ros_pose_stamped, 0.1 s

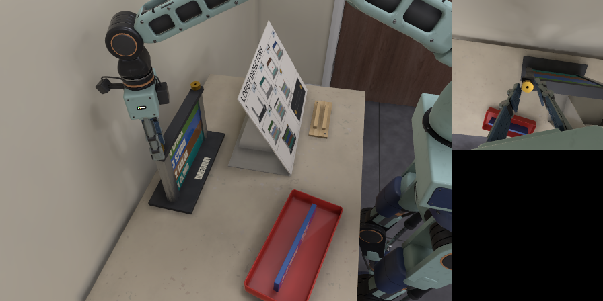R 671 143 228, 0 1 -100, 40 -92 0, 37. Base. Camera 309 646 812, 24 -65 -72, -96 -29 -7
pose: {position: {x: 0.6706, y: 0.1428, z: 0.2285}, orientation: {x: -0.979, y: -0.202, z: -0.002, w: 0.002}}
gripper: {position: 0.0369}
base: {forward: 0.0000, left: 0.0000, turn_left: 0.000}

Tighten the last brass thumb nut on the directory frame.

pose: {position: {x: 0.6706, y: 0.1427, z: 0.2285}, orientation: {x: -0.899, y: -0.437, z: -0.001, w: 0.003}}
